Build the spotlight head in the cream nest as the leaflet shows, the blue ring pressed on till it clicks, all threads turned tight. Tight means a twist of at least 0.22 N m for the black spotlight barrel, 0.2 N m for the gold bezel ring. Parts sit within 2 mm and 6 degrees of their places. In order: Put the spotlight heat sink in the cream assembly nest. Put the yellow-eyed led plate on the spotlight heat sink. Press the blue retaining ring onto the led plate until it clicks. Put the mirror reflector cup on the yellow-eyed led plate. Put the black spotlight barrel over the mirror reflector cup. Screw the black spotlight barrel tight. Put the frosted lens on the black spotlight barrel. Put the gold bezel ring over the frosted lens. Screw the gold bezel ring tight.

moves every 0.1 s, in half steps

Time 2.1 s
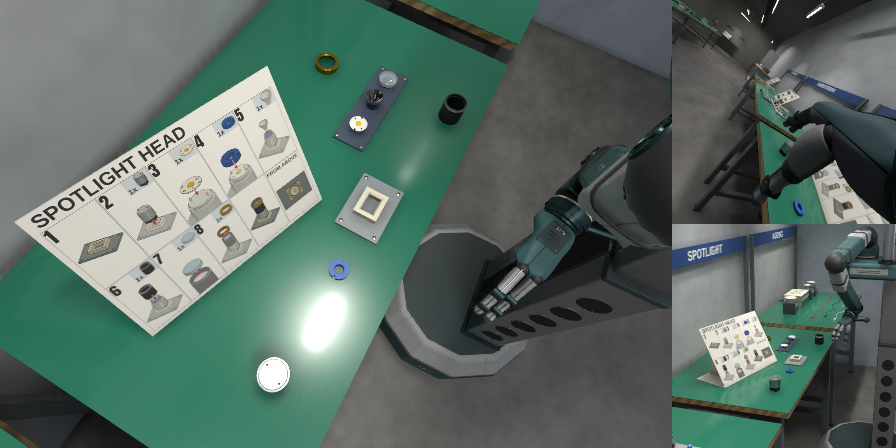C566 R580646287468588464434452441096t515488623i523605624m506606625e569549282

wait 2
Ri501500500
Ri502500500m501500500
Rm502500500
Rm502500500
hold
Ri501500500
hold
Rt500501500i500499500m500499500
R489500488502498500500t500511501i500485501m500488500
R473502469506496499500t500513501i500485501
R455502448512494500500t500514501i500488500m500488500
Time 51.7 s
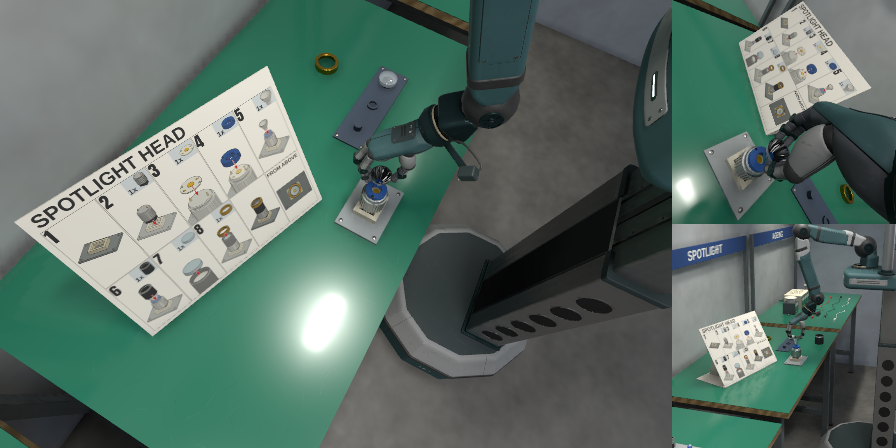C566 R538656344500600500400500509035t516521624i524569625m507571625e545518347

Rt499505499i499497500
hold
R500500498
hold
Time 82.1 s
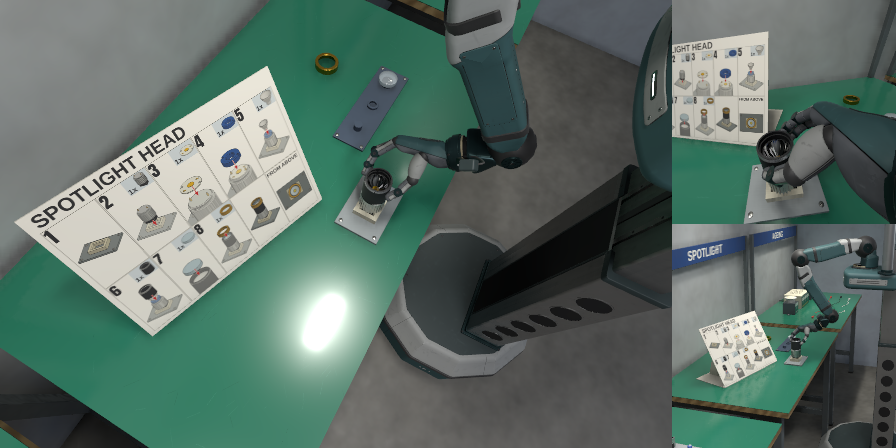C566 R538663344445571457438500579051t515513624i524579626m506578625e545552353

R489494496535466462500t500497500i500504500m500504500
R489494496546454456500i500503500
R491494494553440457500
R490494492556430462500t500499500
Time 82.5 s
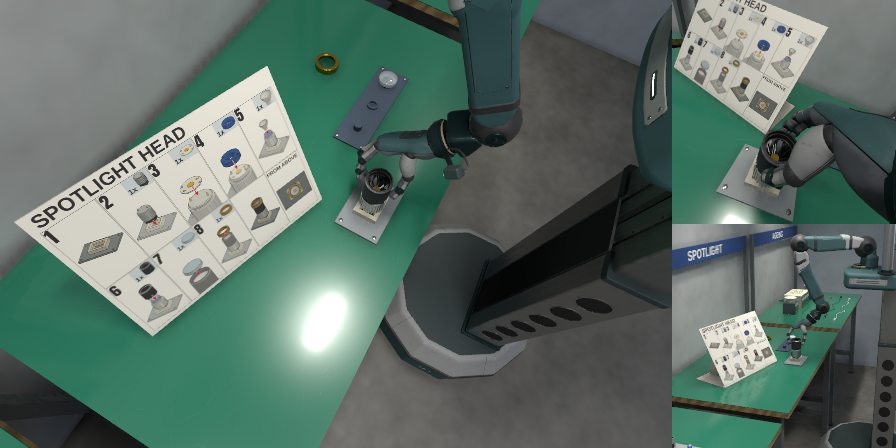C566 R538663344482595472414499551056t515510624i524582626m506581625e543533351

R492494489558422474500i500501500
R493496487560414482500t500501500m500501500
R499498486562412492500
R502500487562412502500
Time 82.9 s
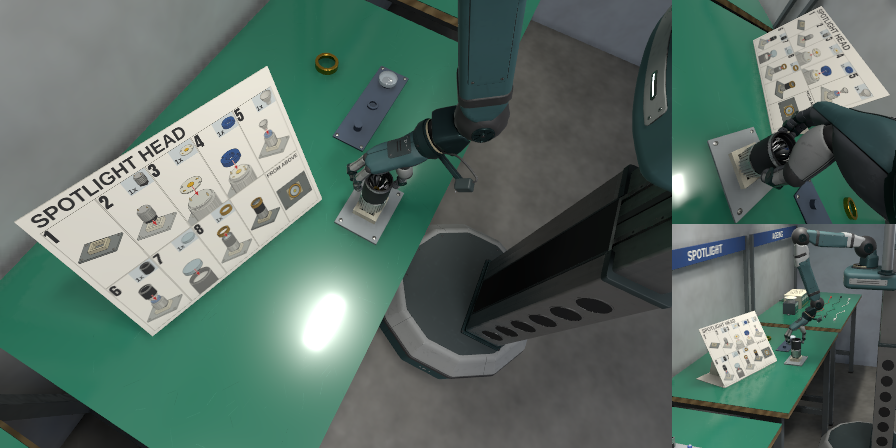C566 R538662343498599511400499492057t515511624i524583626m506582625e544524346

R506502489562416512500
R510504488562420522500
R510506490559430531500
R513508491556440538500
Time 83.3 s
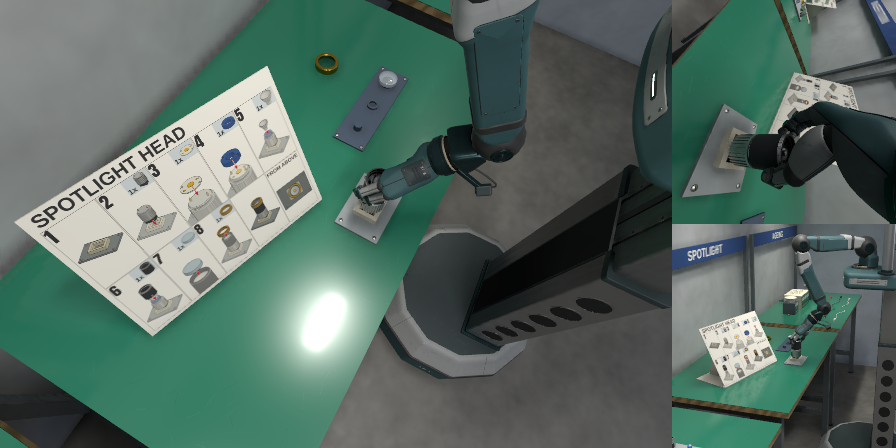C566 R538663343472587541416499445057t515511624i524583626m506582625e543533340

R511508496546456538500
R510506498535470532500
R504504499520484520500
hold
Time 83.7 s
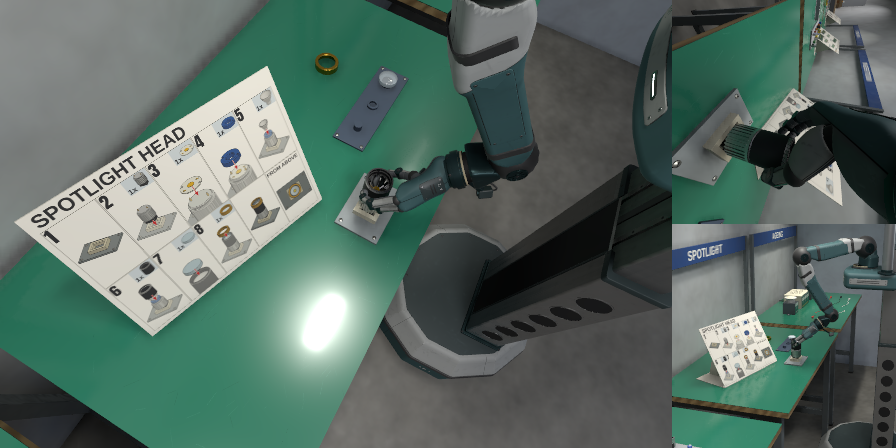C566 R539663342444564552433500426057t515511624i524583626m506582625e543548337

hold
hold
R500500500498502498500t500505500i500495500m500495501
hold
R500500500498502498500t500505500i500495500m500495500
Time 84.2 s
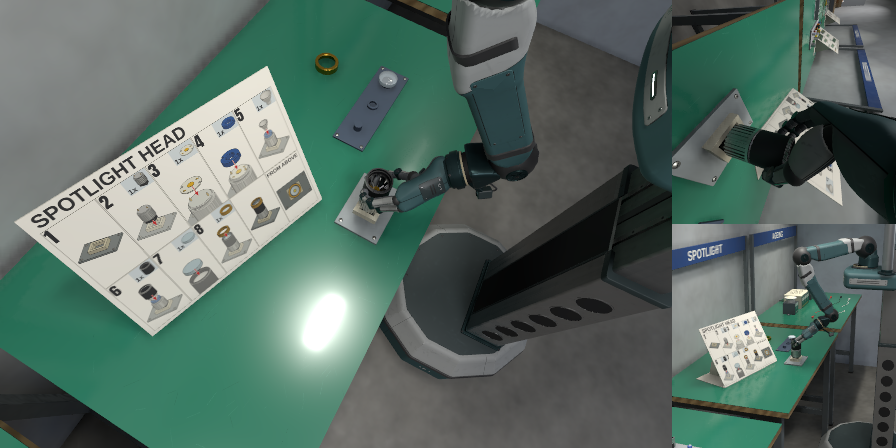C566 R539663342444565552432500427051t515513624i524579626m506579626e543548337

Rt500499500i500495500m500499500
R498498500499502496500t500503500i500499500m500498499
R498498500497502496500t501508499i500498499m500496499
Rt501512499i499496499m500495499
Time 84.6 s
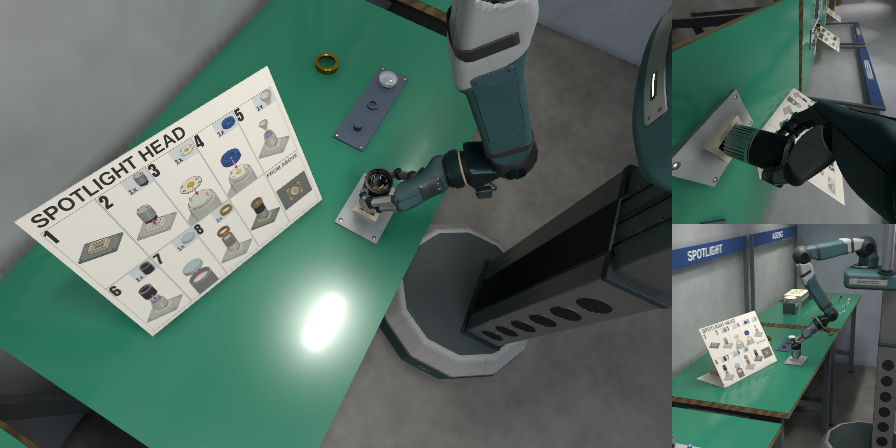C566 R538663342446567551431500427050t515513625i524578625m506578625e543546337

R500500502497502496500
R498498502487510486500t500511499i499494500m500494499
R495496503473522477500
R491494506459538467500t501511499
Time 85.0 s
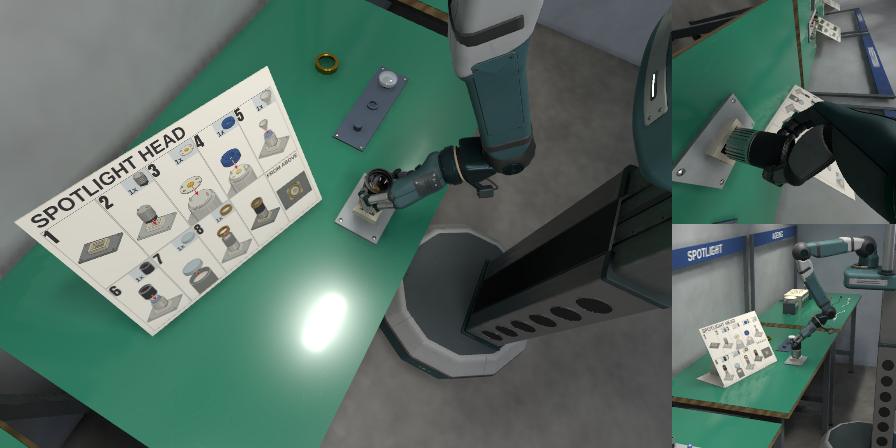C566 R538663342456576548426500433049t514514624i524578626m506578625e543540338

R489492506448554464500
R489492508440566467500
R490494510440576473500
R494496511440582484500
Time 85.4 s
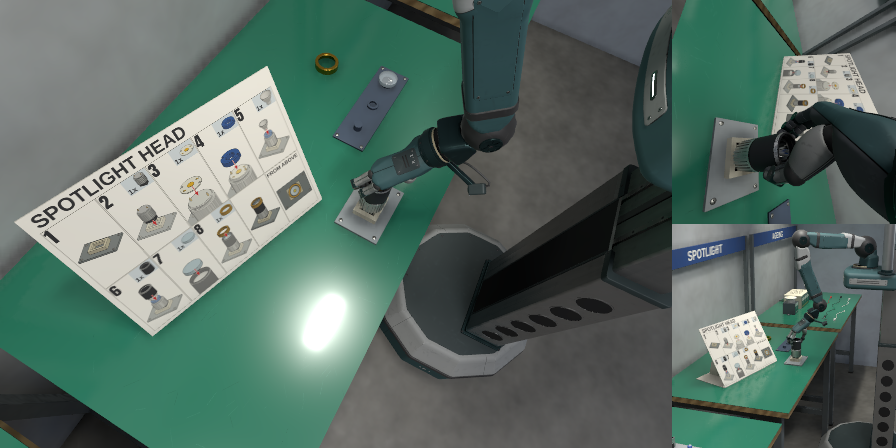C566 R538663343492597524404499473048t514514624i524577626m506577625e543526343

R496498513440586494500
R500500512440586504500
R504500511439586512500
R506502511441582522500
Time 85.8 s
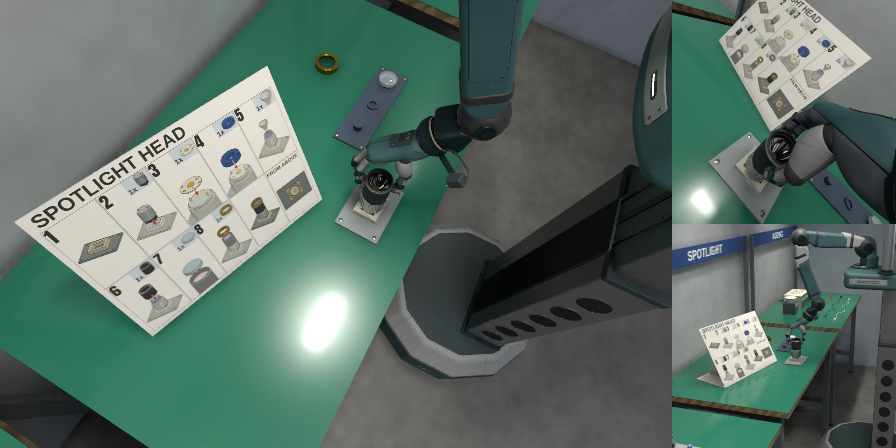C566 R538662343496599488404500527048t514514624i524577626m506576625e544527349

R508504511443574532500t504511499
R512506508447564539500
R511508506450554545500
R511508504460540543500
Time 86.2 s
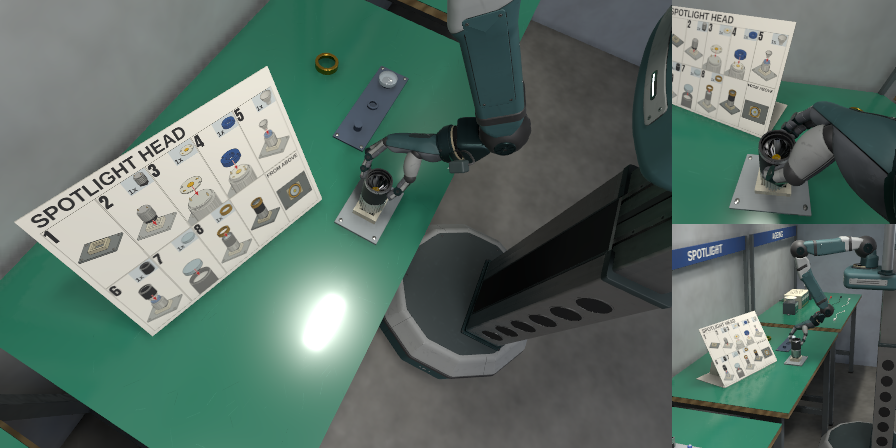C566 R538663344461583461429500571048t515514625i524577626m506576625e544544352

R509506502471526536500
R504504501482514522500
hold
R500500502498502502500
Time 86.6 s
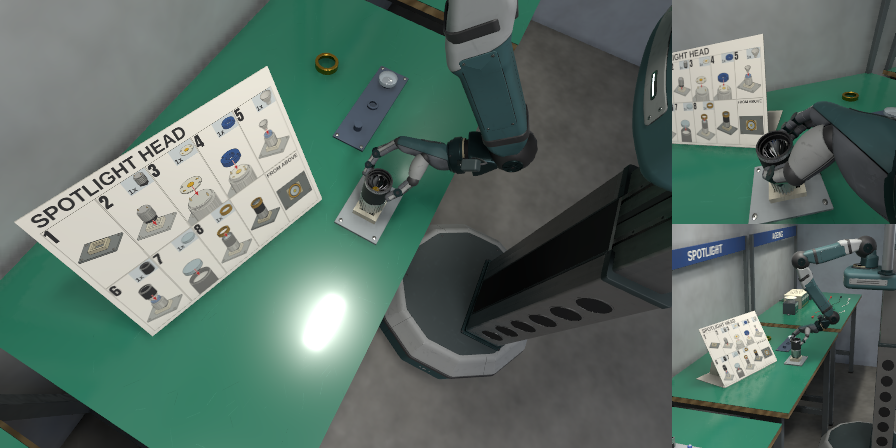C566 R539663344438565455442501581048t515514625i524577626m506577625e545555353

hold
R500500500
Rt502509499i500496499m500497500
R498500500502500500500t501503500i500499500m500499500
R498500500503498495500t500499500i500501500m500501500
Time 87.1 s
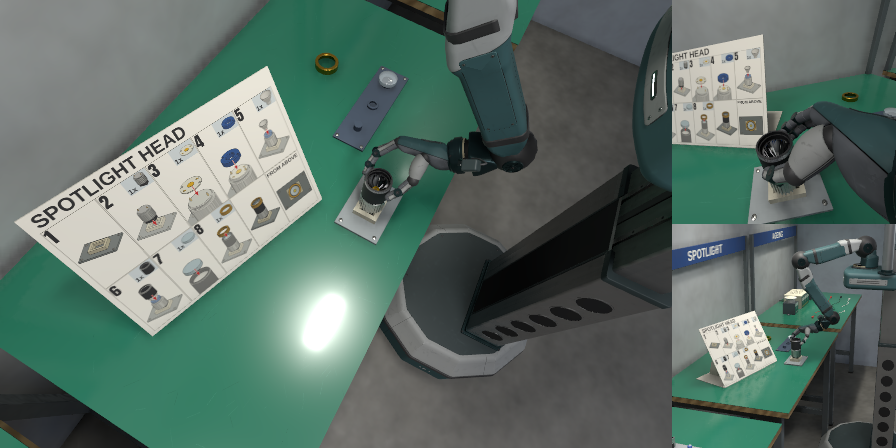C566 R539663344438565456442500581049t515513625i524578626m506577625e545555353

R496498499511490485500t500497500i500503500m500503500
R493496497523480473500t500496500i500504500m500504500
R489494496535466462500
R489492496546454456500
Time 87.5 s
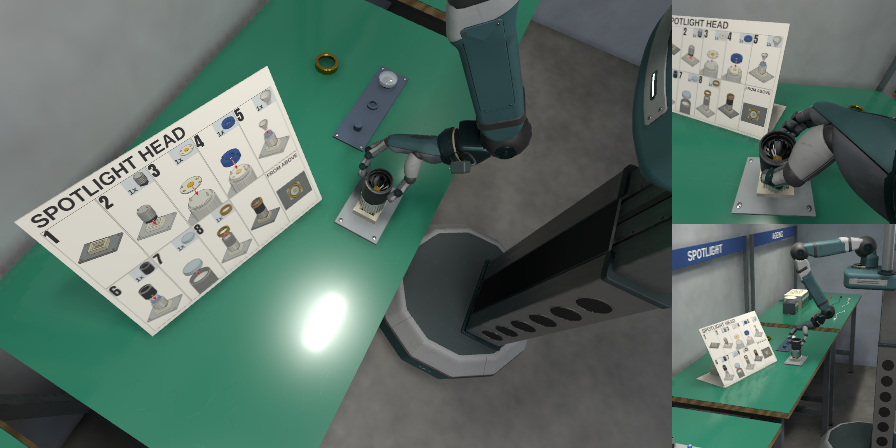C566 R538663344461584461428499570057t515510625i524582626m506581625e544544352

R491492494553440457500t500501500i500502500m500501500
R490494492556430462500i500501500m500501500
R492496489558422474500
R495496487560414482500t500501500
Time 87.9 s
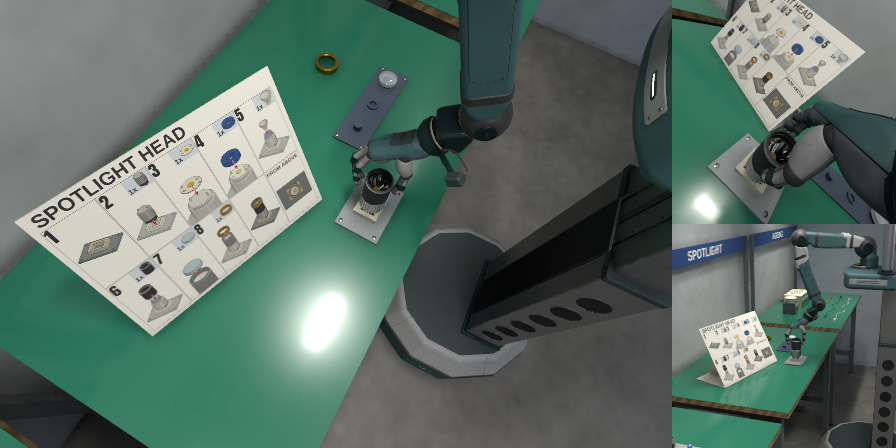C566 R538663344496599490403499524057t515510625i524583626m506582625e544527349

R499498486562412492500
R502500487562412502500
R505504487562416512500i500499500
R508504488562420522500
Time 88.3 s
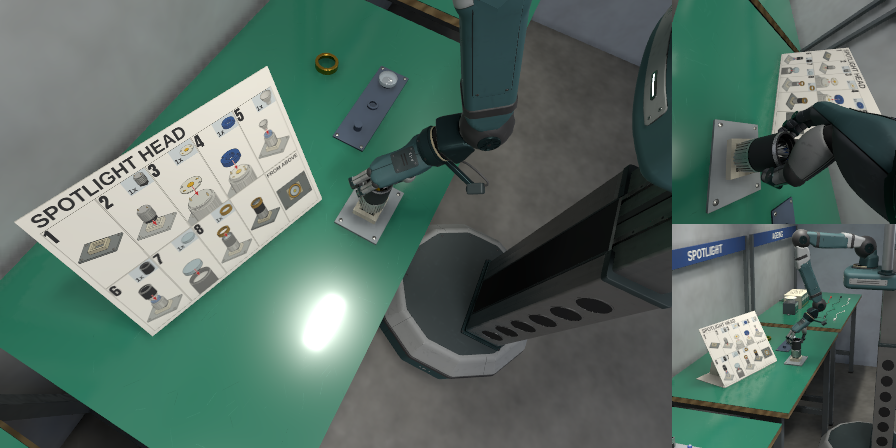C566 R538663343487594531407499462057t515511625i524583626m506582625e543526343

R511506492559430531500
R513508493556440538500
R511508496546456538500
R507506496535470532500
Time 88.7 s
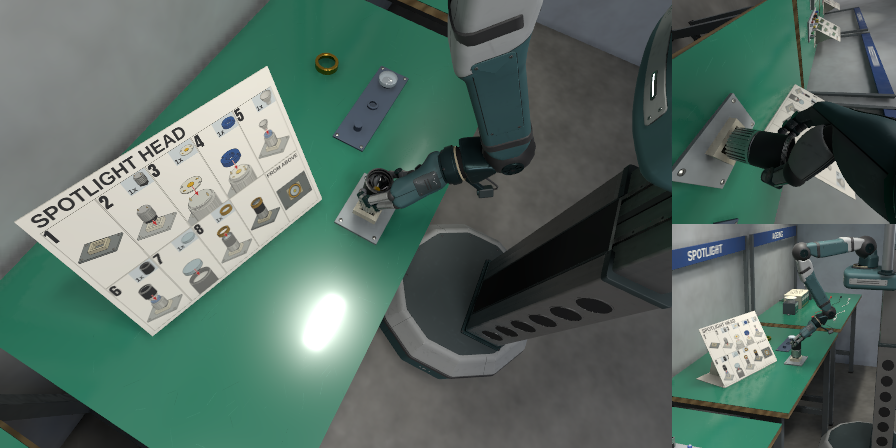C566 R538663342453573549427500431056t515511625i524582626m506582625e543542338

R504502499520484518500
R502500500508494509500
R500500500
hold
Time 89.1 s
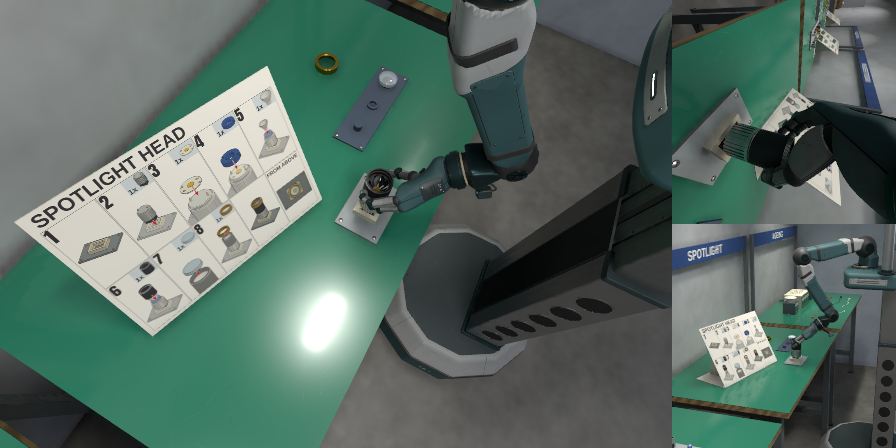C566 R538663342443564552433500426056t515511625i524582626m506582625e543548337

Rt500505500i500496500m500495500
R500500500498502498500
Rt500505500i500495500m500495500
R498500500498502498500t500499500i500494500m501500500
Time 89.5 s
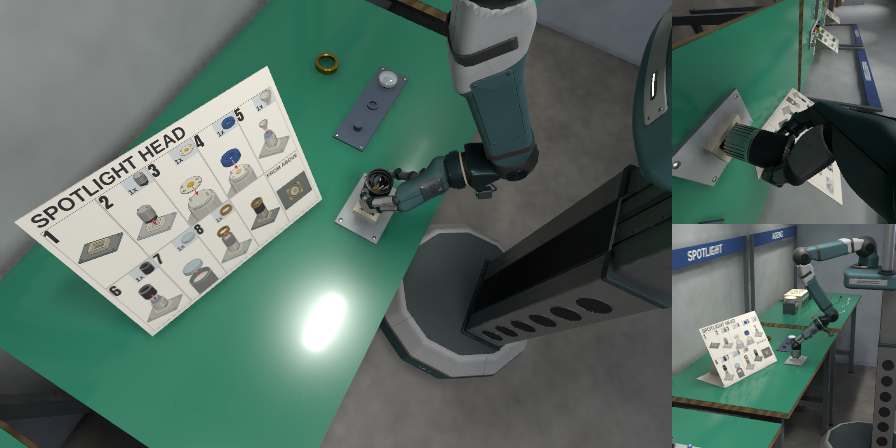C566 R539663342444565551432500427051t515513625i524579626m506578625e543548337

Rt500502500i500498500m500499500
R500500500499502496500t501507499i499497499m500497499
Rt501512499i499496499m500495499
R500500500498502498500i499495499
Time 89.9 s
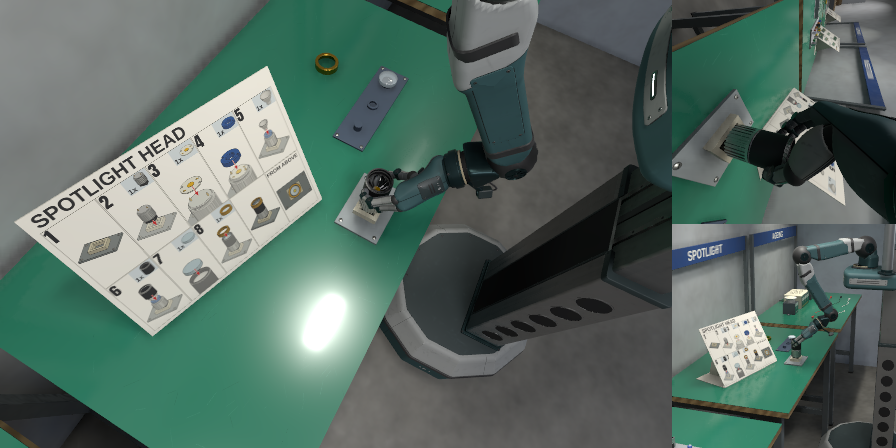C566 R538663342446567551431500427049t515514624i524578625m506577625e543547337

R500498500495504497500t501512499i500494499m500494499
R496496503487512486500
R495496503475522476500
R491494506459538467500
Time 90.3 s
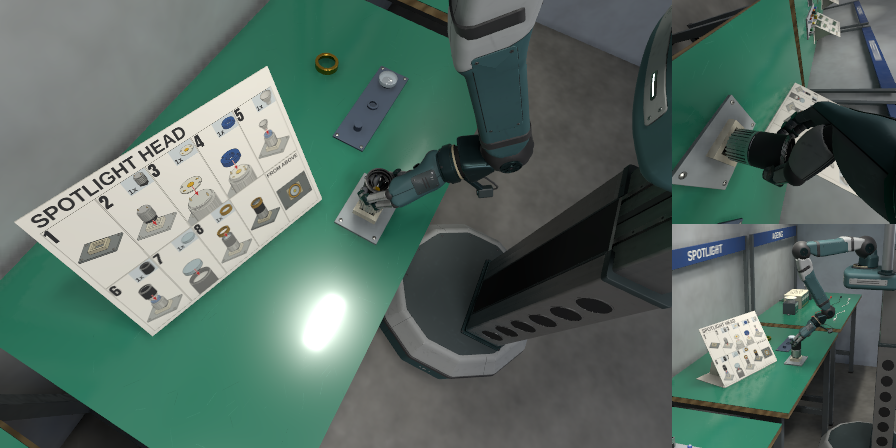C566 R538663342460579547423499436048t514514625i524577625m507577625e543541338

R489494506448554464500
R489494508442566467500
R492494510440576473500
R494496509438582484500
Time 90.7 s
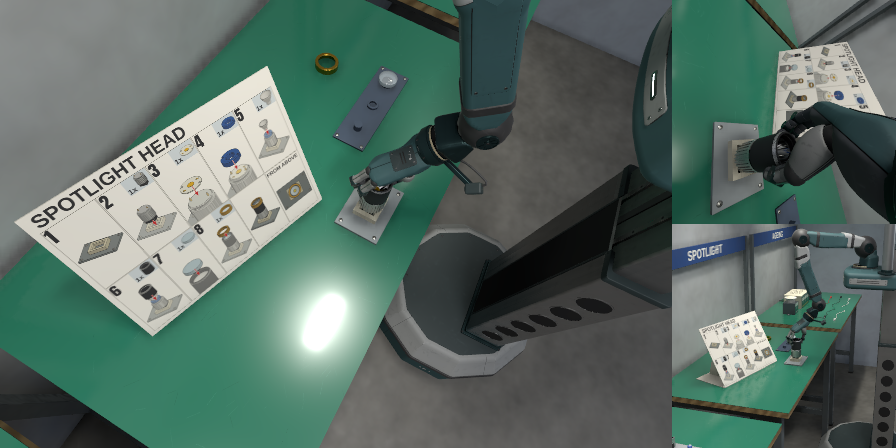C566 R538663343496598519402500480048t514514624i524577625m506577625e543526343

R496498511440586494500
R500500512440586504500
R504502511441586512500t504511498
R506502511441582522500
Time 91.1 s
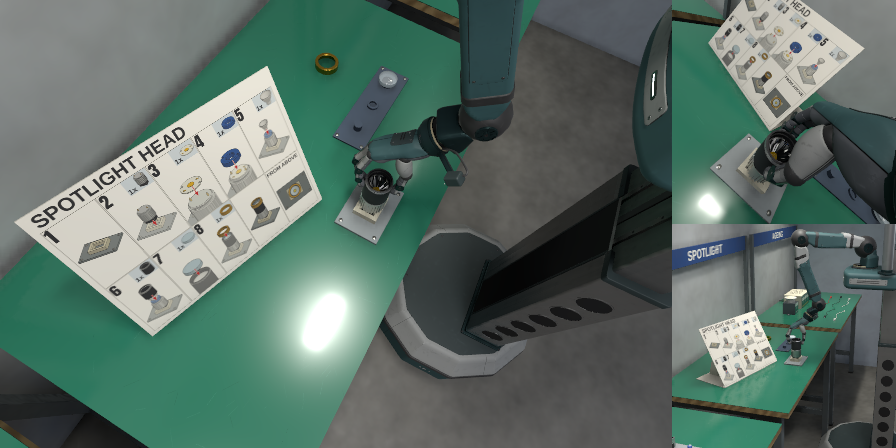C566 R538663344491597478409500541048t514514624i524577625m506576625e544527349

R510504510443574532500
R512506508447564541500
R511508506450554545500
R509508504458540543500
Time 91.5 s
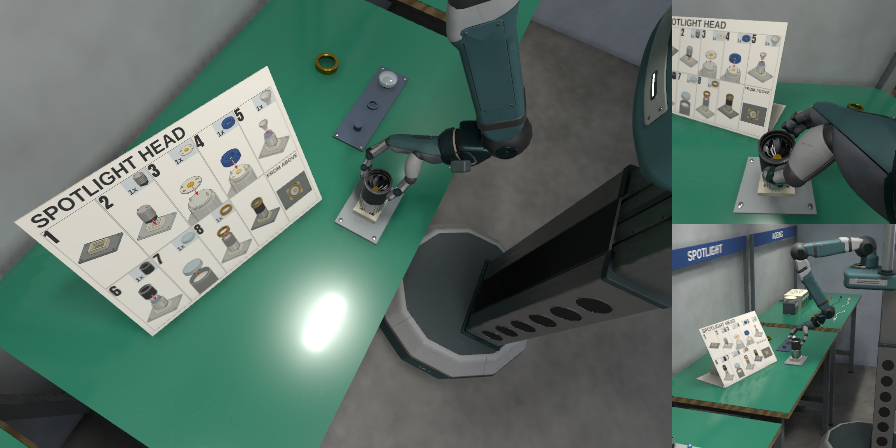C566 R538663344451576458435501576048t515514624i524577625m506576625e544544352

R509506502469526537500
R506504501484514522500
R502502502494506509500
hold
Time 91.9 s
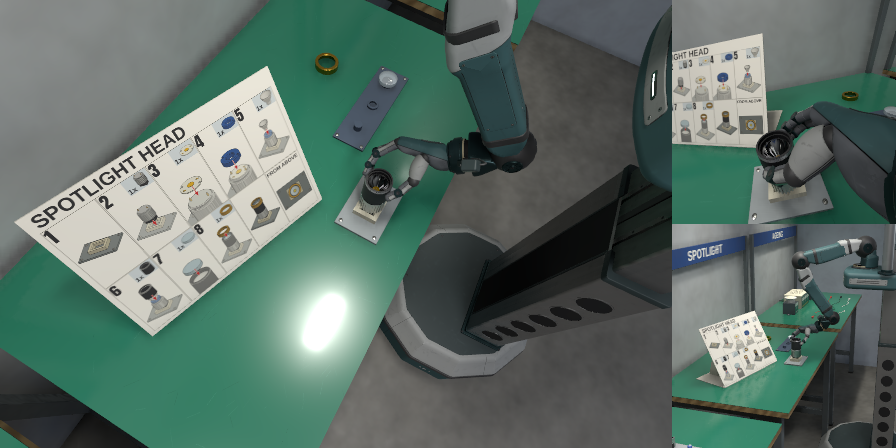C566 R539663344438564455442501582048t515514624i524577625m507577625e545555353

hold
R500500500502500500500t502508500i499496500m500497500
R498498500503498495500t501503500i500499500m500499500
R496496499511490485500t500499500i500501500m500501500
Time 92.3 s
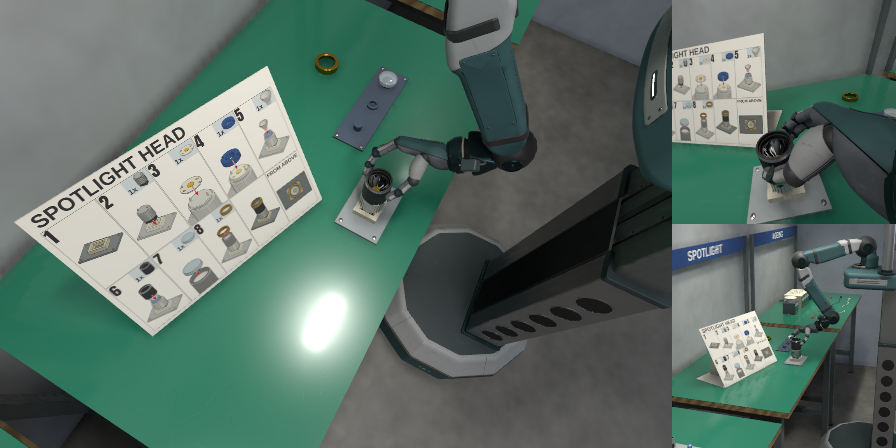C566 R539663344439565456442500581049t515513624i524578626m507577625e545555353

R491496498523480473500t500497500i500503500m500503500
R491494496535466462500t500497500i500503500m500504500
R489494494546454456500i500503500
R488494492553440457500m500501500
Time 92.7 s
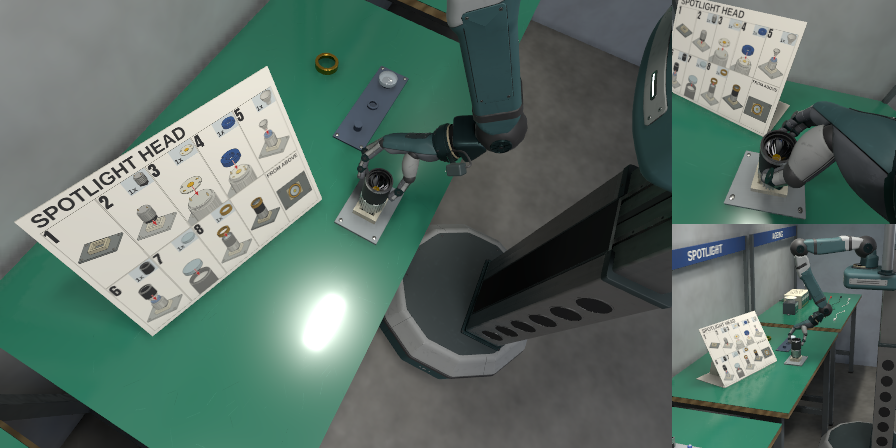C566 R538663344472590466421499562056t515510624i524581625m507581625e543539352

R490494492556430462500t500501500m500501500
R494494489558420474500t500501500m500501500
R496496489560414482500
R498498488560412492500
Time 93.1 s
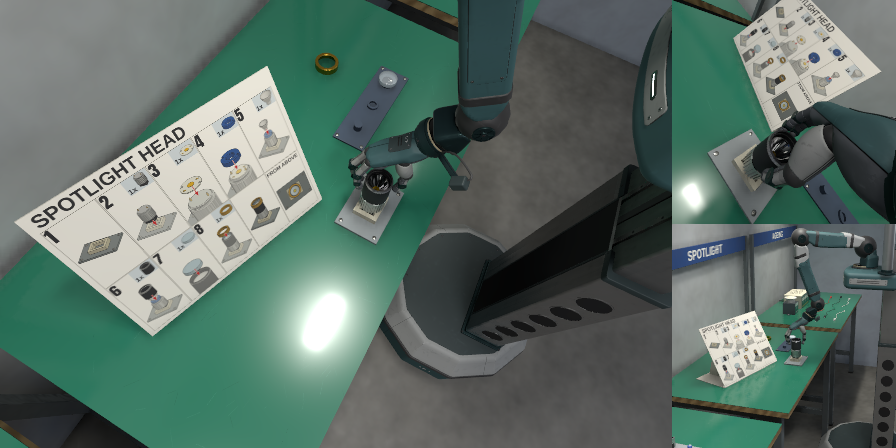C566 R538663344500600500400500508056t515511624i524582625m507582625e544525347

R502500487562412502500
R505502487562416512500
R508504488562420522500
R510506490559430531500
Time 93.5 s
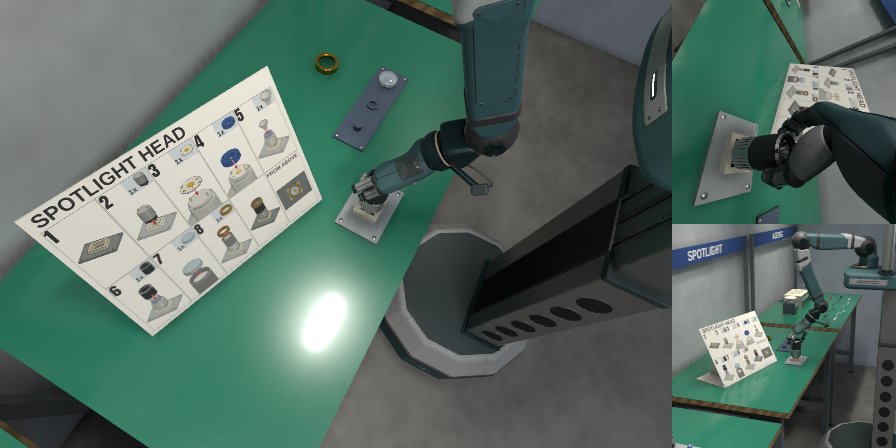C566 R538663343477589538413499450056t515511624i524582625m507582625e543529341

R513508491556440538500
R511508496546456538500
R510506498535470534500
R504504499520484520500
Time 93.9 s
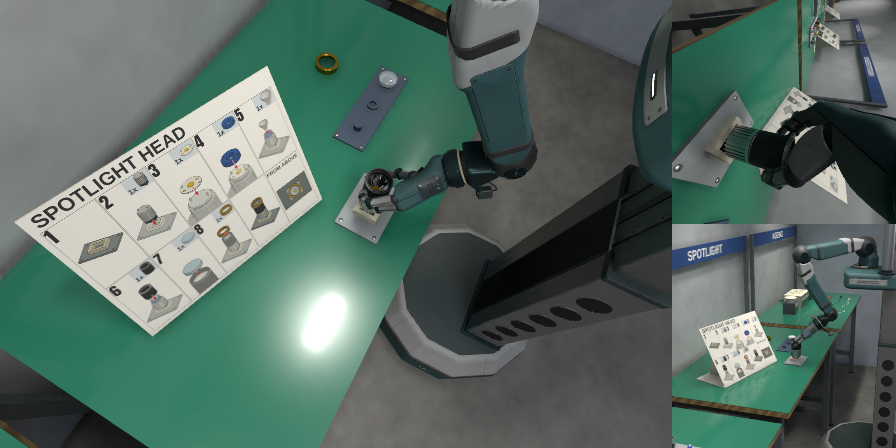C566 R539663342445566551432500427056t515511624i524582625m507582625e543546337

R502502500
hold
hold
Rt500506500i500495500m500495500
R500500500498502498500
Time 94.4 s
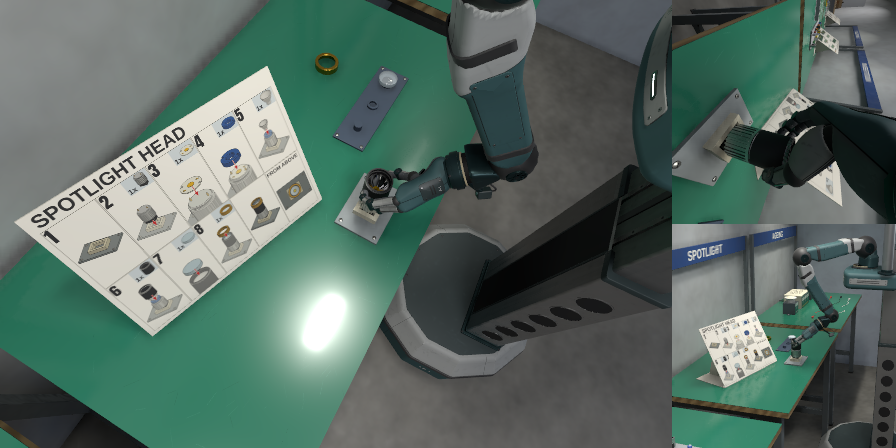C566 R539663342444564552432500426054t515512624i524581625m507581625e543548337

R500500500497502496500t500501500i500495500m500495500
Rt500502500i499499500m499500500
R498500500498502498500t501506500i499498500m500499500
R498498500498502498500t501511499i499496499m500497499
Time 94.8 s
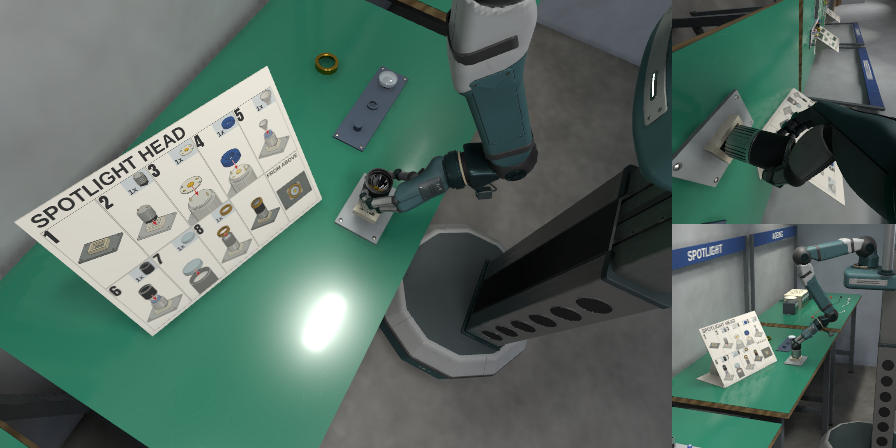C566 R538663342446566551431500427050t515513624i524578626m506578625e543547337

R500498500498502498500t501512499i500495499m500496499
R498500500495504497500t501512499i500494499m500495499
R496498503487512486500
R495494503475522476500m500495499
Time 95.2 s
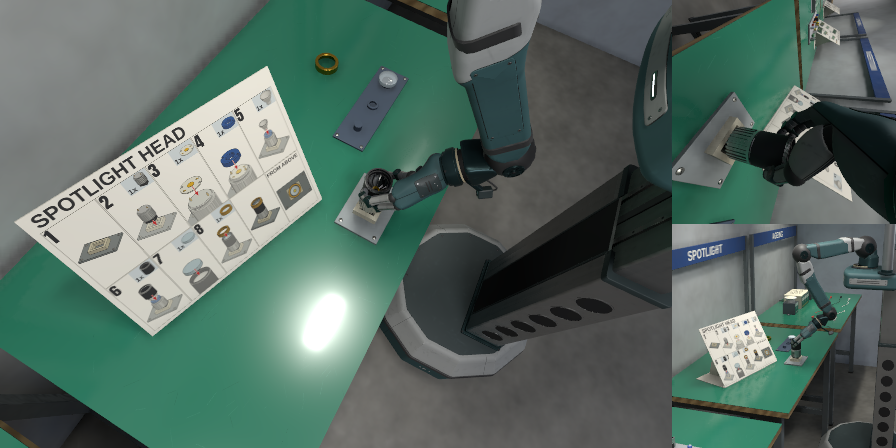C566 R538663342450571550429499430048t514515624i524578625m506578625e543544337

R491494504461538467500
R489492506448552464500
R489494508440566467500
R492496510440576473500
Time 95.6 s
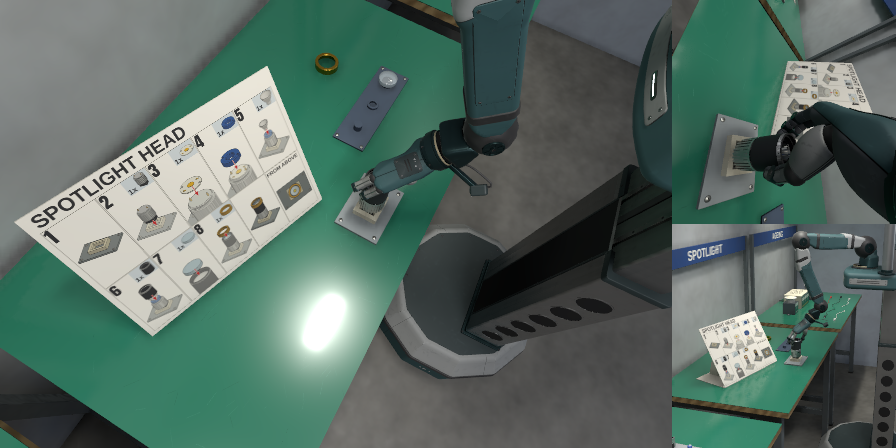C566 R538663343489595528406499466048t514515624i524577625m507578625e543529341

R494496511440582484500
R496498513440586494500
R500500512440586504500
R504500511439586512500
